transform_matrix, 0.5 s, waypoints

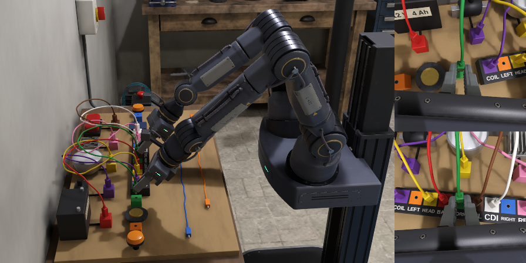R 576 50 92, 63 11 -77, 17 -99 0, 12. L 580 250 92, 62 -17 -76, -27 -96 0, 12. Camera 539 1444 913, -9 -87 -48, -100 10 0
right matrix: 0.755 0.168 0.634 0.576 0.129 -0.986 0.107 0.050 0.643 0.001 -0.766 0.092; gripper: 0.012
left matrix: 0.738 -0.266 0.621 0.580 -0.202 -0.964 -0.173 0.250 0.644 0.002 -0.765 0.092; gripper: 0.012

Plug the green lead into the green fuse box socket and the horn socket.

right matrix: 0.754 0.168 0.635 0.577 0.129 -0.986 0.107 0.051 0.644 0.001 -0.765 0.074; gripper: 0.000
left matrix: 0.738 -0.266 0.621 0.580 -0.202 -0.964 -0.173 0.251 0.644 0.002 -0.765 0.074; gripper: 0.000
